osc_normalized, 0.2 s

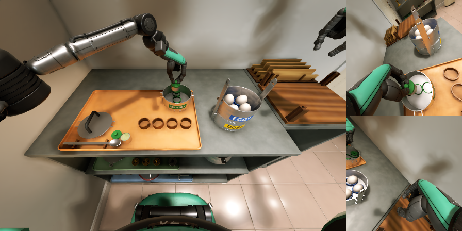R 524 -453 1097, -1 0 -100, 97 26 -1, 15, tips 15 26 125, 15 68 126, 6 43 74, -10 40 66, -22 39 60. L 587 -11 942, -2 4 -100, -35 94 5, 6, tips 14 -37 124, 24 -59 125, 6 -57 125, -10 -41 59, -22 -41 54. Base. Head 0 42. Camera 158 -1 1243, 62 0 -79, 0 -100 0

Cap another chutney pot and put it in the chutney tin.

[0.000, 0.000, 0.000, 0.000, 0.000, 0.000, 0.70, 0.000, 0.000, 0.000, 0.000, 0.000, 0.000, 0.000, 0.000, 0.000, 0.000, 0.000, 0.000, 0.000, 0.000, 0.000, 0.028, -0.031, -0.095, 0.001, -0.001, -0.009, 1.00, 0.000, 0.000, 0.000, 0.000, 0.000, 0.000, 0.000, 0.000, 0.000, 0.000, 0.000, 0.000, 0.000, 0.000, 0.000, 0.000, 0.000, 0.000, 0.000, 0.000]
